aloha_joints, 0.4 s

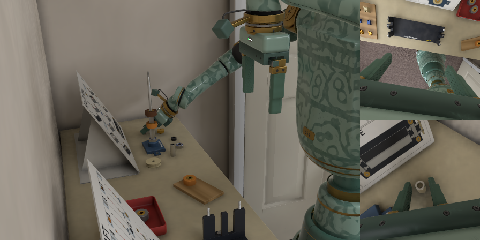R joints 31 60 -54 69 19 -30 -97, 537 -570 22, 69 -31 -65, -41 -91 0, 34. L joints 123 57 -94 108 156 -128 100, 420 278 419, 1 -1 -100, 1 -100 1, 110. Torso joints 367. Base. Camera 722 959 671, -20 -91 -37, -97 23 -4
[2.139, 0.990, -1.640, 1.890, 2.721, -2.238, 1.740, 1.00, 0.548, 1.039, -0.938, 1.205, 0.335, -0.519, -1.686, 0.31, 0.367, 0.000, 0.000, 0.000]

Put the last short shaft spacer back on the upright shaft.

[2.139, 0.990, -1.640, 1.891, 2.721, -2.238, 1.740, 1.00, 0.545, 1.043, -0.940, 1.206, 0.331, -0.509, -1.690, 0.09, 0.367, 0.000, 0.000, 0.000]
